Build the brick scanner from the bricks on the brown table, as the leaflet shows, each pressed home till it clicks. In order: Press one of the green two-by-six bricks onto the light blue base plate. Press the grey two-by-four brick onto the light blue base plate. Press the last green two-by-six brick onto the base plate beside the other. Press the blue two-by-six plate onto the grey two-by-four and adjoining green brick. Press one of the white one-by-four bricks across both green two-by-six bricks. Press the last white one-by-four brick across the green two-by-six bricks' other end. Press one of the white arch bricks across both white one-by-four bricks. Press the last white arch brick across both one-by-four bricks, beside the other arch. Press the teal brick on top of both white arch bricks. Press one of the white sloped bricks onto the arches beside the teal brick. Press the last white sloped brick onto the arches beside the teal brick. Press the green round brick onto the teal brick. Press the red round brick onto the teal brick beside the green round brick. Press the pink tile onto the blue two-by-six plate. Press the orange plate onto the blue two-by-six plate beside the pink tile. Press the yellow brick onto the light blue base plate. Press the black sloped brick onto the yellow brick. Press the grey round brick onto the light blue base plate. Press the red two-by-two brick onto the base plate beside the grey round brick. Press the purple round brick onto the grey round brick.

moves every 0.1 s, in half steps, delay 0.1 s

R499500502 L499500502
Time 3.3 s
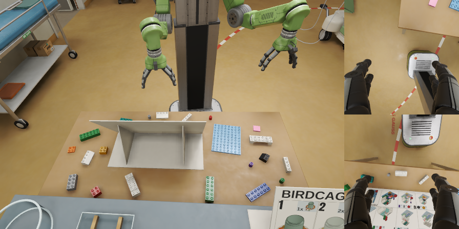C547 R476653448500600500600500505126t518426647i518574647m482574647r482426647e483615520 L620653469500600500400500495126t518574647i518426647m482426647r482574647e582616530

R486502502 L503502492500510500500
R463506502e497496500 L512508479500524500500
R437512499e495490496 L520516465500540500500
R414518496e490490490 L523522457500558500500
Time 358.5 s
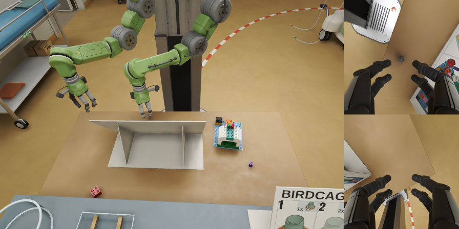C547 R386667430501600500417501556044t519470646i518530646m482530647r482470646e437614487 L455688436501600500531500405045t518531647i518469647m482469647r482531647e520622477

R478510508 L502500501
R493506505
hold
hold
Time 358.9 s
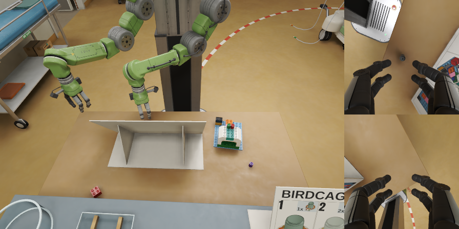C547 R380669433500600500419500558044t519470646i518530646m482530647r482470646e435615487 L454689436500600500530500405045t518531647i518469647m482469647r482531647e519622477

hold
R502498501
hold
R504498498 L504500501
R506498499
L504500501500498500500
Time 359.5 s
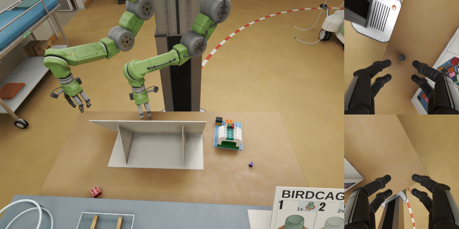C547 R380669432500600500419500558044t519470646i518530646m482530647r482470646e435615487 L454689436500600500530500405045t518531647i518469647m482469647r482531647e520622477

hold
L502498501500500500500
L502502501t500497500i500503500m500503500r500497500
L503518500t500495500i500505500m500505500r500495500
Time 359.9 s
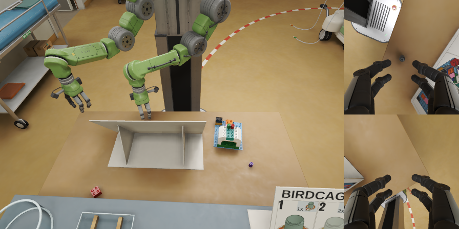C547 R380669432500600500419500558044t519470646i518530646m482530647r482470646e435615487 L454689436500600500531500405045t518531647i518470647m482469647r482531647e520622477

L504536501t500495500i500505500m500505500r500495500
L504538501t500495500i500505500m500505500r500495500
L502530501t500495500i500505500m500505500r500495500
L502516501t500495500i500505500m500505500r500495500
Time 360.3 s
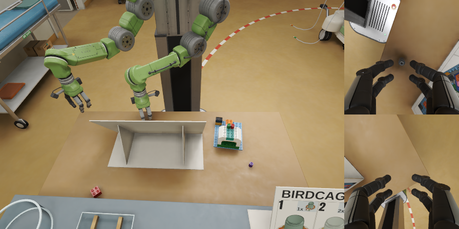C547 R380669432500600500419500558044t519470646i518530646m482530647r482470646e435615487 L455696436500600500531500405033t518524647i518475647m482475647r482525647e519623477

Lt500495500i500505500m500505500r500494500
Lt500495500i500505500m500505500r500495500
Lt500495500i500505500m500505500r500494500
Lt500495500i500505500m500505500r500494500
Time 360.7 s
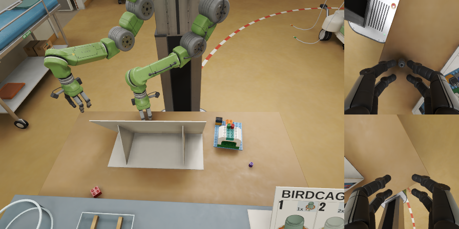C547 R380669432500600500419500558044t519470646i518530646m482530647r482470646e435615487 L455698436500600500531500405020t518517647i518481647m482481647r482519647e519623477

Lt500495500i500505500m500505500r500494500
Lt500495500i500505500m500505500r500494500
Lt501500500i500501500m500505500r500494500
Lt500501500m500505500r500494500
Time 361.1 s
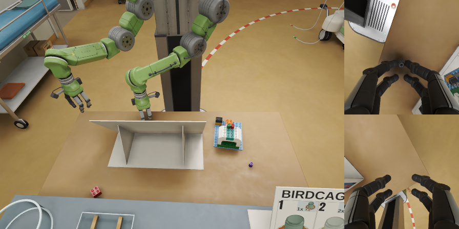C547 R380669432500600500419500558044t519470646i518530646m482530647r482470646e435615487 L455697436500600500531500405013t518513647i518485647m482487647r482512647e519623477

L503500502m500506500r500494500
Lm500506499r500495499
Lt500498499i500503499m500501499r500498499
Lt500492497i500510496m500507496r500492496
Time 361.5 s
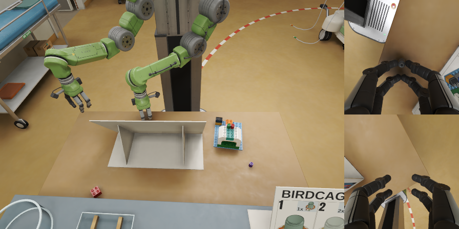C547 R380669432500600500419500558044t519470646i518530646m482530647r482470646e435615487 L455698436500600500531500405014t518515647i518485647m482492647r482506647e519623477

Lt500488495i500517493m500514493r500485492
Lt500485493i500521490m500519490r500481489
Lt500486494m500518491r500482490
hold
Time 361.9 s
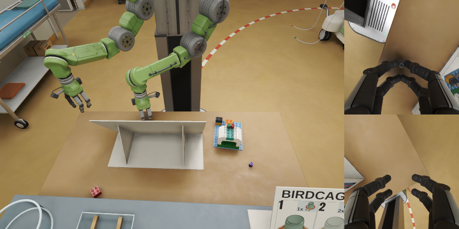C547 R380669432500600500419500558044t519470646i518530646m482530647r482470646e435615487 L455698436500600500531500405010t518512646i518486646m482494645r482504645e519623477

Li500520491
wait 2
L507480501
L518462496500498500500
L546454490500490500500
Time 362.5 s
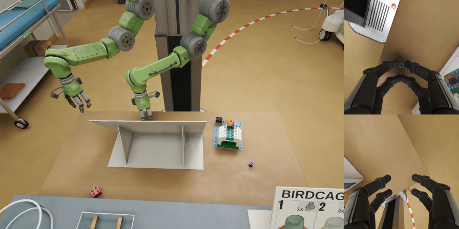C547 R380669432500600500419500558044t519470646i518530646m482530647r482470646e435615487 L455696436500600500531500405010t518512646i518487646m482494645r482504645e520623477

L576460483500476500500
L604468477500450500500
L618476473501426498500
L619480474501412498500
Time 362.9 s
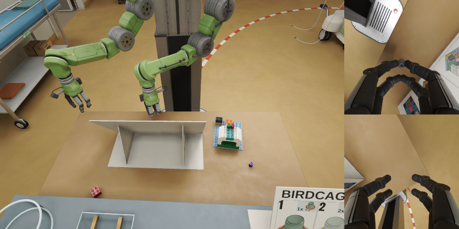C547 R380669432500600500419500558044t519470646i518530646m482530647r482470646e435615487 L469688432499600500548500412010t518512646i518487646m482494645r482504645e530626480

L617482474500408497500
L617482474500406497500
L619484474500406497500
L618484473501406498500
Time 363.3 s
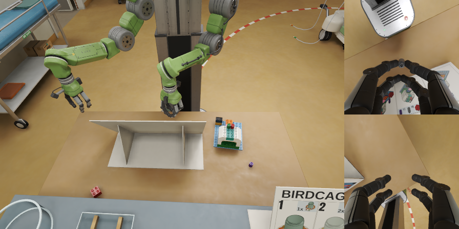C547 R380669432500600500419500558044t519470646i518530646m482530647r482470646e435615486 L493684427499600500591501458010t518512646i518487646m482494645r482504645e542628486

L618482473501406498500
L618482473500406497500
L619482474500406497500
L618484476500406497500
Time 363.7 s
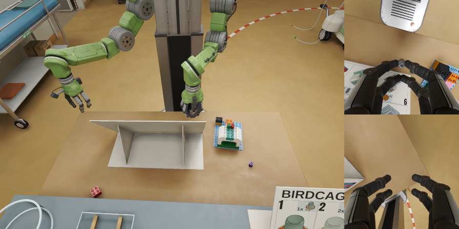C547 R380669432500600500419500558044t519470646i518530646m482530647r482470646e435615486 L517680421499600500597501523010t518512646i518487646m482494645r482504645e548628491

L617482474500406497500
L619484474501406498500
L618482473501406498500
L619484474500406497500
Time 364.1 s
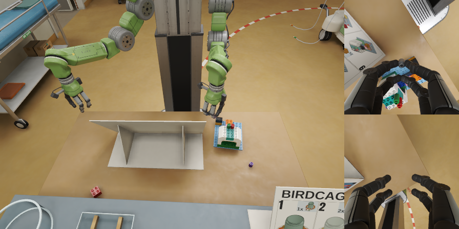C547 R380669432500600500419500558044t519470646i518530646m482530647r482470646e435615486 L541677416499600500562500578010t518512646i518487646m482494645r482504645e549628491

L619490474500410497500
L617516474500426497500
L604546477500444497500
L569570486500468497500
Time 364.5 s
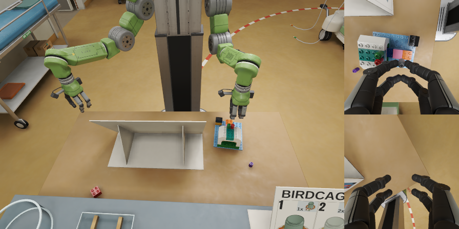C547 R381669432500600500419500558044t519470646i518530646m482530647r482470646e435615487 L565676410499600500506500600010t518512646i518487646m482494645r482504645e552628485

L533578493
L511566499498498499500
L503546502
L500524503
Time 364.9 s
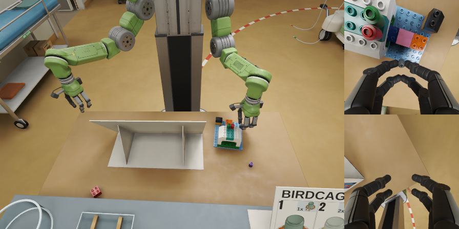C547 R381669432500600500419500558044t519470646i518530646m482530647r482470646e435615487 L574690408500600501491499600010t518512646i518487646m482494645r482504645e554630482

hold
hold
L500500500
hold
hold
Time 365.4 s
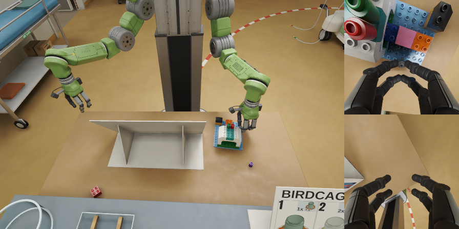C547 R381669432500600500419500558044t519470646i518530646m482530647r482470646e435615487 L574693408500600500491500600010t518512646i518487646m482494645r482504645e554630483

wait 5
L503500500500502500500
L504502498502504501500
L503504500500504503500
L502504501
L502504501
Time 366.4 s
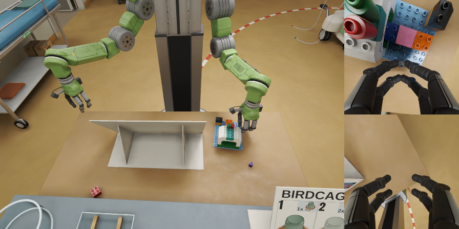C547 R381669432500600500419500558044t519470646i518530646m482530647r482470646e435615487 L574694408499600500493499600010t518512646i518487646m482494645r482504645e554630482

L502504501
L502504501
L502504501
L504502501
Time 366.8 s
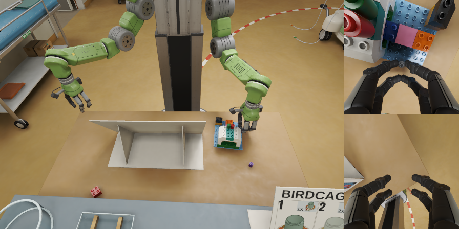C547 R381669432500600500419500558044t519470646i518530646m482530647r482470646e435615487 L575695408499600500494500600010t518512646i518487646m482494645r482504645e554630482

hold
L502500501
L500500500
L497500500
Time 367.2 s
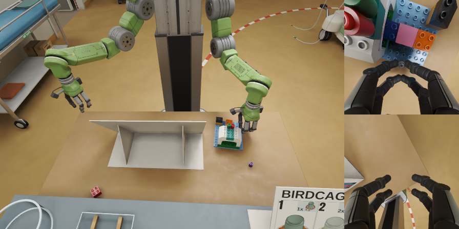C547 R381669432500600500419500558044t519470646i518530646m482530647r482470646e435615487 L575695408499600500494500600010t518512646i518487646m482494645r482504645e554630481

hold
L498500503
L499498504
L501498506
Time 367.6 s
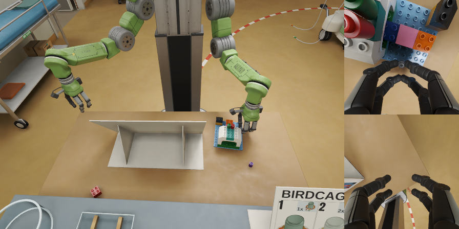C547 R381669432500600500419500558044t519470646i518530646m482530647r482470646e435615487 L575695407499600500494500600010t518512646i518487646m482494645r482504645e554630481

L503500505
L504500501
hold
hold
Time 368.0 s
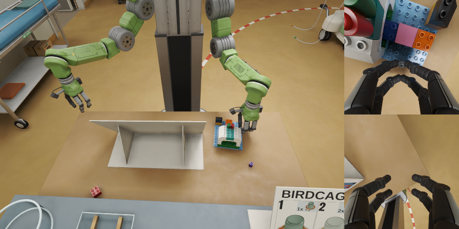C547 R381669432500600500419500558044t519470646i518530646m482530647r482470646e435615487 L575695408499600500494500600010t518512646i518487646m482494645r482504645e554630482

L500500500
L500502500
L500504500
hold
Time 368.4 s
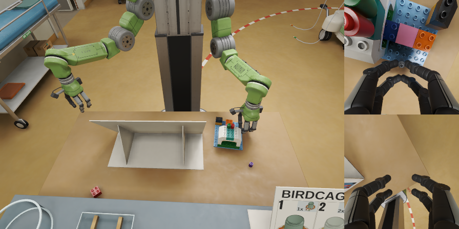C547 R381669432500600500419500558044t519470646i518530646m482530647r482470646e435615487 L575696408499600500494500600010t518512646i518487646m482494645r482504645e554630481

hold
L500504503
L500506503
L500506503
